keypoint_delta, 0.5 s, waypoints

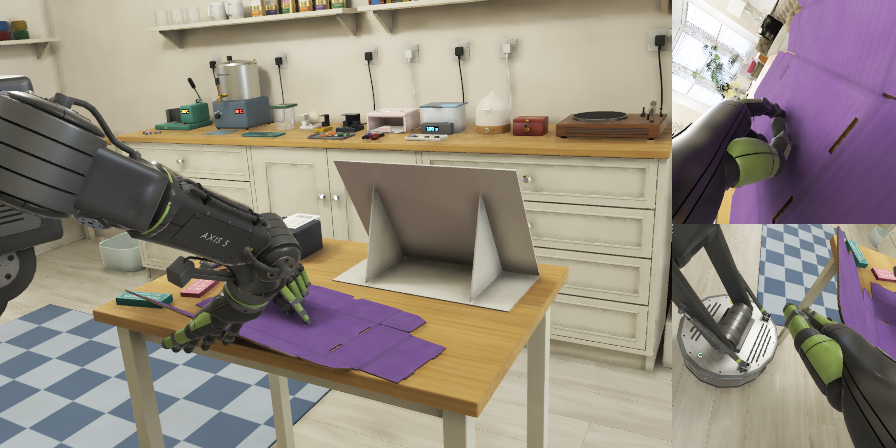R -198 437 754, -12 97 -20, -60 9 80, 31, tips 55 104 74, 27 145 95, 4 153 102, -18 144 98, -40 121 88. L -119 542 1174, 42 90 -9, -51 32 80, 0, tips 33 -78 94, 29 -111 121, 5 -40 64, -10 -38 59, -22 -38 54. Base. Camera 1335, -2 29 96, 100 8 0

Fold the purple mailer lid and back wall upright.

R518418555497494486515503495t500500500i500500500m500500500r500502498l500502497 L501506499496501506496502506t500500500i501510504m500500500r500500500l500501500 B501500500
